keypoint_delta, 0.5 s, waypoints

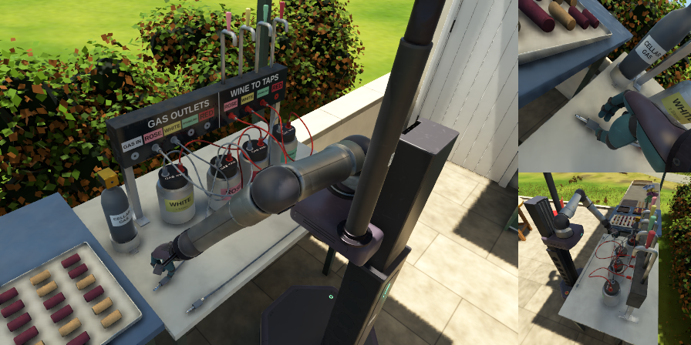R -251 951 668, -3 100 -4, -82 0 58, 20, tips 15 30 124, 23 64 125, 7 64 125, -10 40 66, -21 39 60. Base. Camera 993, 3 62 78, 100 -5 0

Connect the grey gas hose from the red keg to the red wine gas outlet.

R499526499505501497496501501t500500500i500500500m500500500r500500500l500500500
